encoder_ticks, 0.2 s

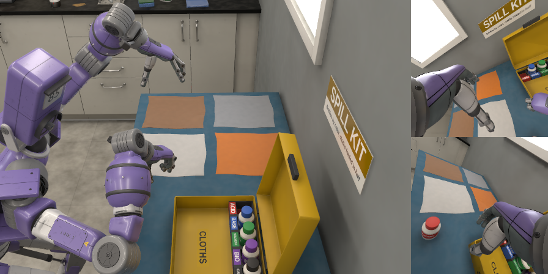R joints 119 48 -50 124 80 -93 38, 481 -108 962, 0 0 -100, 84 54 0, 54, tips 15 12 125, 24 81 125, 6 82 125, -10 41 66. L joints 164 12 -65 65 -101 112 -129, 534 24 1213, 0 0 -100, -100 0 0, 96, tips 15 12 123, 21 -106 124, 4 -106 125, -13 -107 122. Torso joints 247. Base. Camera 377 -1040 1838, 21 76 -62, 96 -27 0
3401,2591,1480,3459,2955,989,2480,54,15,12,125,24,81,125,6,82,125,-10,41,66,3911,2182,1307,2791,895,3326,583,96,15,12,123,21,-106,124,4,-106,125,-13,-107,122,247,0,0,2048

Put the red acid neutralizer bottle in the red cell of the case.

3416,2533,1472,3498,2964,974,2529,55,15,12,125,24,82,125,6,82,125,-10,41,66,3911,2182,1308,2791,895,3325,583,96,15,12,123,21,-106,124,4,-106,125,-13,-107,122,247,0,0,2048
